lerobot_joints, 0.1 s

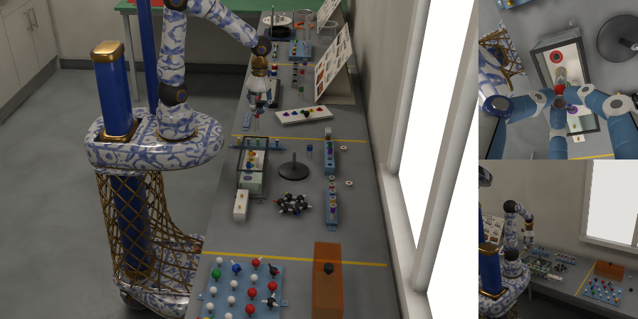R joints -49 1 -41 128 2 55 53, 357 48 254, -6 0 -100, 70 -72 -4, 10, tips 0 -12 146, 13 7 146, -11 6 146. Torso joints 583. Base. Camera 520 -1664 1173, -11 83 -55, 99 12 -1
{"j1.pos": -49.2, "j2.pos": 1.3, "j3.pos": -40.8, "j4.pos": 128.0, "j5.pos": 1.7, "j6.pos": 54.5, "j7.pos": 53.1, "grip.pos": 7, "thumb_x.pos": 0.0, "thumb_y.pos": -11.8, "thumb_z.pos": 145.8, "index_x.pos": 12.7, "index_y.pos": 7.0, "index_z.pos": 146.0, "middle_x.pos": -10.7, "middle_y.pos": 6.2, "middle_z.pos": 146.1, "t1.pos": 583.1, "forward.pos": 0.0, "left.pos": 0.0, "turn_left.pos": 0.0}

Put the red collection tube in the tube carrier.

{"j1.pos": -48.0, "j2.pos": 4.0, "j3.pos": -40.6, "j4.pos": 133.7, "j5.pos": 3.6, "j6.pos": 47.2, "j7.pos": 49.3, "grip.pos": 0, "thumb_x.pos": 0.0, "thumb_y.pos": -2.9, "thumb_z.pos": 141.2, "index_x.pos": 0.2, "index_y.pos": 0.0, "index_z.pos": 139.0, "middle_x.pos": 1.5, "middle_y.pos": -0.5, "middle_z.pos": 139.2, "t1.pos": 583.1, "forward.pos": 0.1, "left.pos": 0.2, "turn_left.pos": 0.0}
